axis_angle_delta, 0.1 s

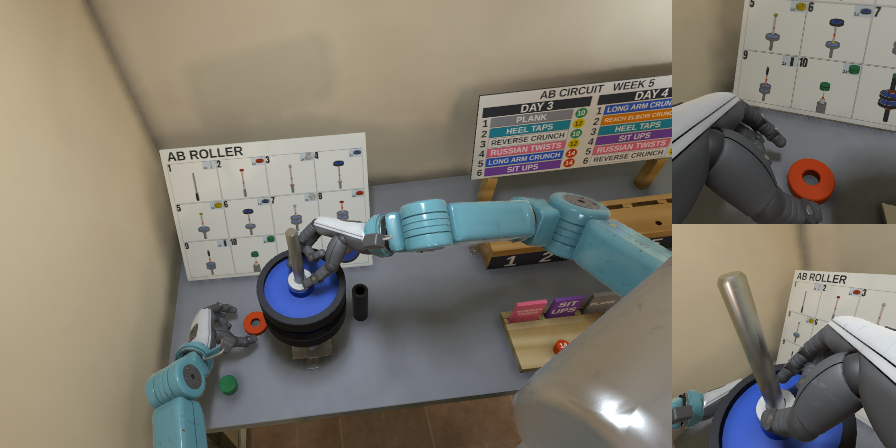R 535 78 1052, 3 79 -62, 100 -3 0, 18, tips 11 24 124, 14 70 126, 6 44 74. L 628 191 840, 4 -68 -73, -100 -5 0, 45, tips 15 -6 124, 15 -87 125, 6 -43 74. Base. Camera 140 232 1683, 54 -32 -78, -56 -83 -5

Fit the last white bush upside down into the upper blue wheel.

right position: 0.0 0.0 0.0; rotation: -0.91 0.07 0.40 0.1; gripper: 2.1; thumb: 0.0 -0.3 0.0; index: 0.0 -0.2 -0.1; middle: 0.0 0.0 0.0
left position: 0.1 -1.6 -1.7; rotation: 0.70 -0.52 0.49 0.1; gripper: 3.9; thumb: 0.0 -0.4 0.0; index: 0.0 0.5 0.0; middle: 0.0 0.0 0.0
base: 0.0 0.0 0.0
